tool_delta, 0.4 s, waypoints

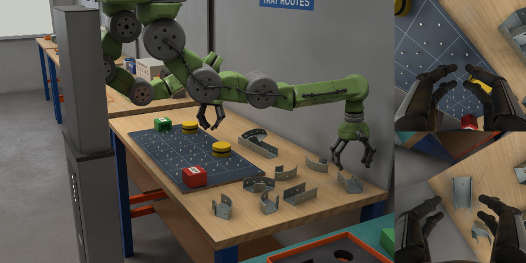R 498 570 1267, 8 100 2, -100 8 -1, 70, tips 18 -43 147, 18 43 147, -18 43 147, -18 -43 147. L 44 556 1624, -4 99 -10, 94 0 -34, 13, tips 19 16 146, 18 -13 145, -18 -14 145, -18 14 146. Base. Camera 1475, -1 34 94, 100 2 0

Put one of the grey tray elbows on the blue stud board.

R500500500500500500501t500500500i500500500m500500500r500500500 L515531476490509460511t500504501i500493501m500494501r500507501 B500500500
